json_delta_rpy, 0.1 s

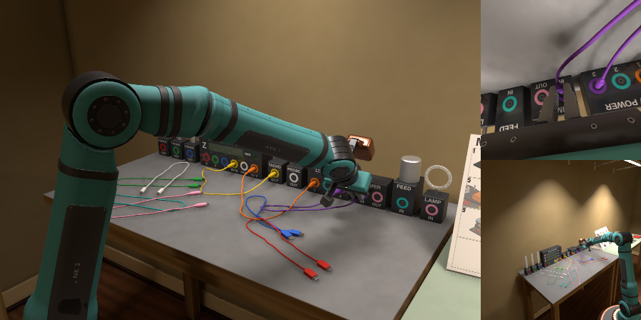R 891 -8 45, 66 25 -71, -34 94 0, 10. Camera 23 -783 561, 50 80 -34, 84 -54 -3

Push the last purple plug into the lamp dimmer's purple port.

{"arm": {"position": {"x": 2.4, "y": 0.8, "z": 0.2}, "grip": 0.00}}
